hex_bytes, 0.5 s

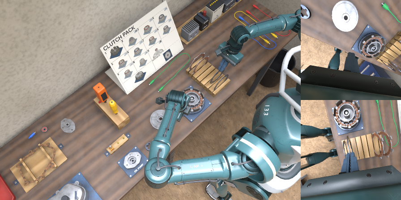R 295 1164 719, -21 96 -18, -68 -1 74, 2. L 96 1183 496, 16 98 12, 47 -18 86, 0. Base. Camera 1328, -3 90 43, 100 4 0

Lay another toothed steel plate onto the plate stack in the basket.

CBA79C7FA619810733FF0800800800800800800FEF800800800
